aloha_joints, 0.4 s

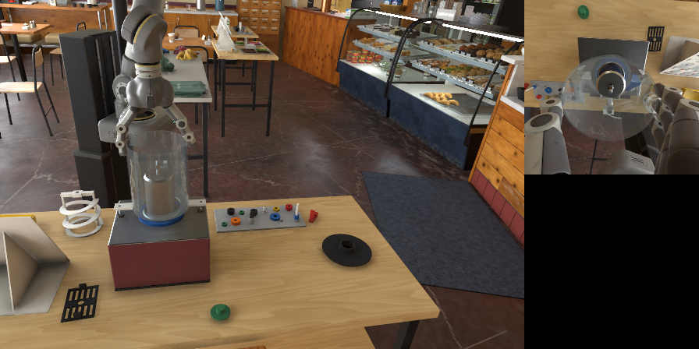R joints 6 16 -58 102 -8 83 63, 335 -395 386, 1 2 -100, -91 -41 -1, 152, tips 0 -94 175, 30 77 178, 0 83 178, -30 76 179. Torso joints 773. Base. Camera 782 -1232 787, -16 87 -47, 97 21 6
[0.109, 0.287, -1.015, 1.784, -0.148, 1.455, 1.101, 1.00, 0.000, -0.094, 0.175, 0.030, 0.077, 0.178, 0.000, 0.083, 0.178, -0.030, 0.076, 0.179, 0.773, 0.000, 0.000, 0.000]

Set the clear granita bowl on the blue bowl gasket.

[0.120, 0.305, -1.007, 1.810, -0.112, 1.409, 1.101, 0.91, 0.000, -0.065, 0.184, 0.030, 0.061, 0.181, 0.000, 0.060, 0.183, -0.030, 0.062, 0.181, 0.774, 0.000, 0.000, 0.000]
